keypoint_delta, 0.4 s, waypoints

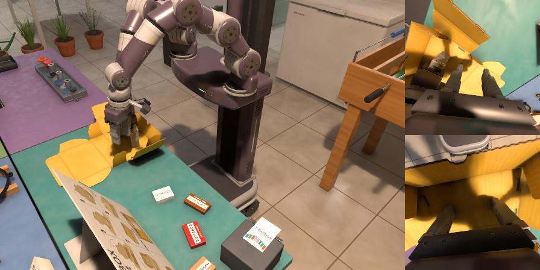R -273 750 946, 1 100 2, 63 1 -77, 89. L -263 643 820, -10 99 -1, -41 -5 -91, 45. Base. Camera 765, 1 61 79, 100 -2 0

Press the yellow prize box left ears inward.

R501513501497499505502500498 L498521496447491469542508522 B500500500
